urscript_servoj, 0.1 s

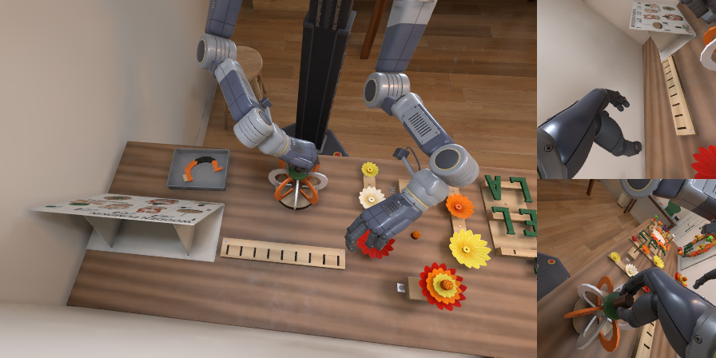R joints 1 44 -48 62 67 -83 -73, 446 72 184, 0 0 -100, -39 92 0, 18, tips 15 29 124, 24 62 125, 6 62 124, -10 43 56, -22 42 51. L joints 11 33 18 74 36 -79 -86, 614 285 241, 40 5 -92, -58 79 -21, 71, tips 15 -4 124, 24 -90 125, 6 -89 125, -10 -40 66, -21 -39 60. Torso joints 754. Base. Camera 834 150 908, -39 -18 -90, -35 94 -4
servoj([0.0213, 0.7761, -0.8453, 1.0893, 1.1690, -1.4496, -1.2807]) # right
rq_move(207) # right
set_thumb([0.015, 0.029, 0.124]) # right
set_index([0.024, 0.062, 0.125]) # right
set_middle([0.006, 0.062, 0.124]) # right
set_ring([-0.010, 0.043, 0.056]) # right
set_little([-0.022, 0.042, 0.051]) # right
servoj([0.1922, 0.5811, 0.3142, 1.2940, 0.6233, -1.3774, -1.4970]) # left
rq_move(67) # left
set_thumb([0.015, -0.004, 0.124]) # left
set_index([0.024, -0.090, 0.125]) # left
set_middle([0.006, -0.089, 0.125]) # left
set_ring([-0.010, -0.040, 0.066]) # left
set_little([-0.021, -0.039, 0.060]) # left
set_torso([0.754])
set_base([0.000, 0.000, 0.0000])

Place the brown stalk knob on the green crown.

servoj([0.0967, 0.6394, -0.8431, 1.2775, 0.9790, -1.3177, -0.9421]) # right
rq_move(246) # right
set_thumb([0.018, 0.051, 0.117]) # right
set_index([0.022, 0.049, 0.121]) # right
set_middle([0.006, 0.055, 0.122]) # right
set_ring([-0.010, 0.043, 0.055]) # right
set_little([-0.021, 0.041, 0.051]) # right
servoj([0.1925, 0.5827, 0.3140, 1.2916, 0.6229, -1.3770, -1.4972]) # left
rq_move(68) # left
set_base([0.000, 0.000, -0.0001])
